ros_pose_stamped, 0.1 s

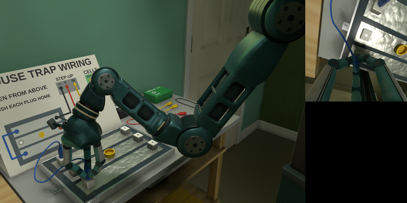R 267 403 70, 0 0 -100, 13 -99 0, 6, tips 0 -10 152, 11 7 152, -9 5 151. Camera -305 535 510, 80 -46 -40, -50 -87 0
pose: {position: {x: 0.2675, y: 0.4035, z: 0.0701}, orientation: {x: 0.998, y: 0.065, z: 0.001, w: 0.001}}
gripper: {position: 0.0062}
thumb: {thumb_x: 0.0000, thumb_y: -0.0103, thumb_z: 0.1524}
index: {index_x: 0.0114, index_y: 0.0066, index_z: 0.1521}
middle: {middle_x: -0.0093, middle_y: 0.0054, middle_z: 0.1514}

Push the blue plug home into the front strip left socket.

pose: {position: {x: 0.2667, y: 0.4024, z: 0.0724}, orientation: {x: 0.998, y: 0.064, z: 0.001, w: 0.000}}
gripper: {position: 0.0197}
thumb: {thumb_x: 0.0000, thumb_y: 0.0122, thumb_z: 0.1384}
index: {index_x: -0.0156, index_y: -0.0109, index_z: 0.1321}
middle: {middle_x: 0.0152, middle_y: -0.0086, middle_z: 0.1324}
